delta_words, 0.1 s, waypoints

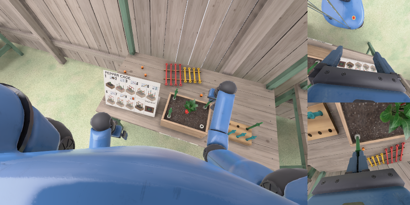R 373 767 402, 8 97 24, -95 0 32, 8. L -199 718 162, 0 100 0, -98 0 19, 94. Base. Camera 1699, 0 90 44, 100 0 0

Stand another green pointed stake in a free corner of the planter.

R down 8 tipaway 0 close 8 L right 0 B500500500
